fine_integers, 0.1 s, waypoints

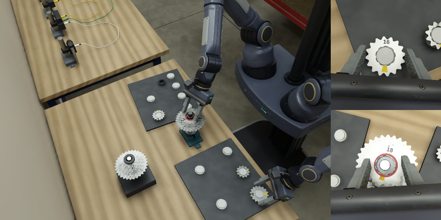R 505 -14 166, 49 17 -85, 34 -94 0, 51. L 414 353 34, 56 -26 -79, -43 -90 0, 65. Base. Camera 844 631 1123, -21 -58 -78, -90 44 -8
50492,-1364,16597,-28974,-5048,-8112,5084,41361,35346,3433,27761,-6224,9540,6542,0,0,0

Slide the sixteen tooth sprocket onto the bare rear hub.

50672,-1790,19345,-29038,-5047,-7943,5484,41351,35299,4325,27790,-6228,9472,5553,8,28,2
